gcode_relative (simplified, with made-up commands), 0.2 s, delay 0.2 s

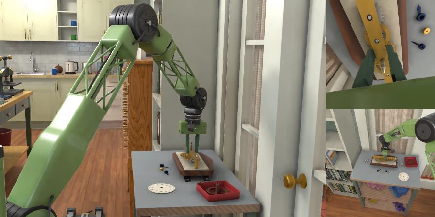R 852 78 78, 0 0 -100, -77 64 0, 27. Base. Camera -353 -889 526, 72 68 -16, 69 -72 1

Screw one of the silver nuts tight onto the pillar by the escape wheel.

G91 G1 X0.0 Y0.0 Z8.4 A0.0 B0.0 C0.0 S37.1
